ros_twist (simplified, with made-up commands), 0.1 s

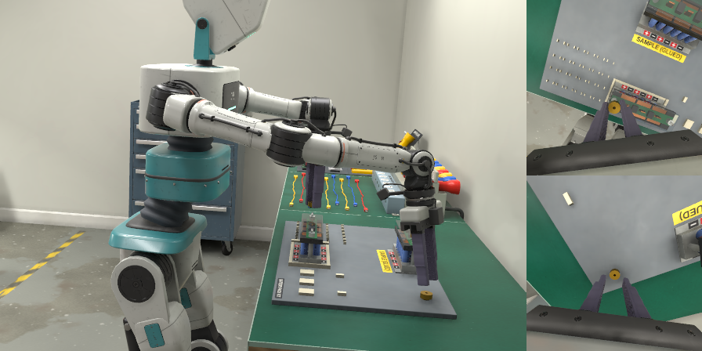R 664 -241 64, 18 -10 -98, 46 89 0, 39. L 374 82 138, 0 0 -100, 57 -82 0, 26. Base. Camera 495 -1704 554, -14 97 -19, 99 16 5

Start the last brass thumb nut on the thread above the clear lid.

right_twist: {linear: {x: -0.011, y: 0.008, z: -0.109}, angular: {x: 0.00, y: 0.00, z: 0.00}}
right_gripper: {position: 0.040}
left_twist: {linear: {x: 0.000, y: 0.000, z: 0.000}, angular: {x: 0.00, y: 0.00, z: 0.00}}
left_gripper: {position: 0.000}
cmd_vel: {linear: {x: 0.000, y: 0.000}, angular: {z: 0.00}}
